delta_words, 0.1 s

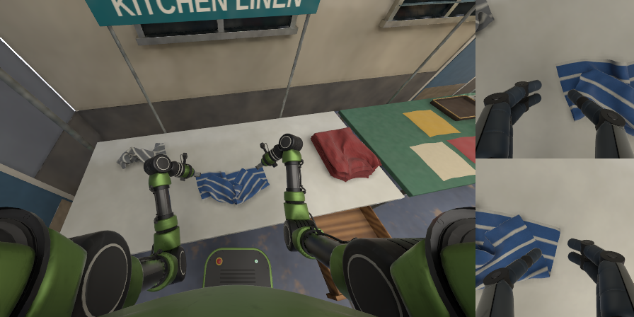R 145 719 469, -7 93 37, 84 -15 53, 40, tips 0 -29 145, 12 28 147, -12 28 147. L -248 718 398, -8 93 36, 99 10 -3, 40, tips 0 29 146, 12 -28 146, -12 -28 146. Base. Head 0 55. Camera 1620, 0 82 57, 100 0 0

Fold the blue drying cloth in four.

R right 0 close 1t500500500i500500500m500500500 L right 13 down 1 away 1 cw 1 open 1t500500500i500500500m500500500 B502502507 E500499
